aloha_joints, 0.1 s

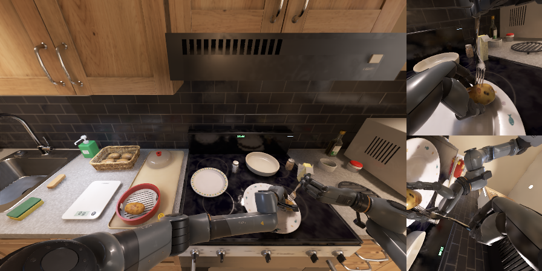R joints 35 43 -31 55 -32 75 3, 670 -188 190, 73 66 -17, -63 75 20, 0, tips 13 43 122, 24 56 125, 6 55 124, -13 53 121. L joints 42 6 -57 64 -3 -38 88, 665 -149 34, 19 -49 -85, -98 -3 -20, 40, tips 17 -18 124, 26 -73 125, 6 -75 125, -15 -72 121. Torso joints 776. Base. Camera 133 37 641, 79 36 -50, 41 -91 0
[0.730, 0.100, -0.986, 1.116, -0.055, -0.664, 1.534, 0.42, 0.017, -0.018, 0.124, 0.026, -0.073, 0.125, 0.006, -0.075, 0.125, -0.015, -0.072, 0.121, 0.609, 0.757, -0.542, 0.955, -0.566, 1.304, 0.053, 0.00, 0.013, 0.043, 0.122, 0.024, 0.056, 0.125, 0.006, 0.055, 0.124, -0.013, 0.053, 0.121, 0.776, 0.000, 0.000, 0.000]

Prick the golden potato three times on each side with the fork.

[0.731, 0.100, -0.986, 1.114, -0.054, -0.663, 1.534, 0.26, 0.021, -0.058, 0.109, 0.024, -0.049, 0.118, 0.006, -0.061, 0.120, -0.015, -0.066, 0.120, 0.611, 0.744, -0.547, 0.925, -0.559, 1.320, 0.040, 0.00, 0.020, 0.078, 0.102, 0.022, 0.036, 0.115, 0.006, 0.042, 0.118, -0.012, 0.044, 0.117, 0.776, 0.000, 0.000, 0.000]
